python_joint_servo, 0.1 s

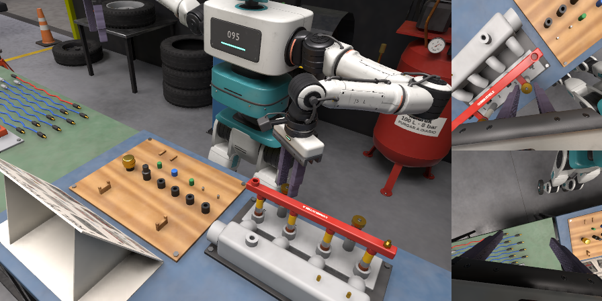R joints 165 75 -136 98 -70 114 -145, 350 -460 308, 0 0 -100, 26 97 0, 128. L joints 75 83 -68 122 92 -97 -165, 352 375 116, 0 0 -100, -41 -91 0, 38. Torso joints 392. Base. Camera 897 636 651, -61 -53 -60, -67 74 4
right.servo_j([2.872, 1.303, -2.372, 1.707, -1.214, 1.997, -2.525])
right.gripper.move(0.128)
left.servo_j([1.308, 1.440, -1.192, 2.127, 1.601, -1.692, -2.877])
left.gripper.move(0.038)
torso.move(0.392)
base.move(0.000, 0.000, 0.000)

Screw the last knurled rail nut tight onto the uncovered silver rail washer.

left.servo_j([1.302, 1.439, -1.186, 2.127, 1.601, -1.693, -2.690])
left.gripper.move(0.044)
